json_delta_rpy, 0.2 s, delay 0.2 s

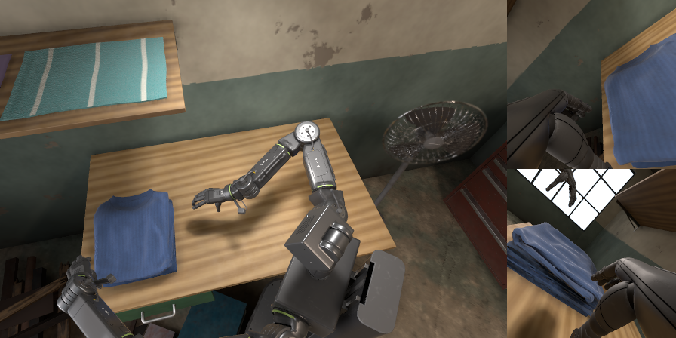R 503 -108 150, 35 21 -91, 80 44 41, 81, tips 12 -10 103, 17 88 105, 3 90 105, -10 90 102, -24 88 86. L 686 274 213, 12 -7 -99, -86 48 -14, 81, tips 13 10 103, 17 -87 105, 3 -89 105, -10 -90 103, -23 -88 86. Base. Camera 120 321 1202, 23 -53 -82, -90 -43 2

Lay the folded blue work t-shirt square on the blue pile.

{"right": {"position": {"x": 1.2, "y": -9.1, "z": -6.4}, "rotation": {"roll": 0.1, "pitch": -0.5, "yaw": 1.1}}}
